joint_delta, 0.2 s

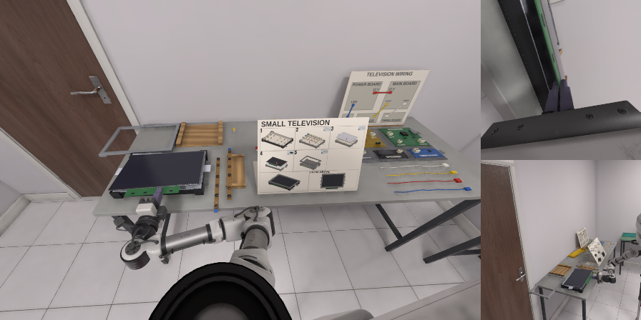R joints 38 52 -114 126 -40 -106 -6, 693 177 69, 98 -19 -10, 10 0 99, 2. Torso joints 635. Base. Camera 248 -20 628, 68 -18 -72, -25 -97 0

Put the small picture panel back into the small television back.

R510483494491475519511498 B500500500
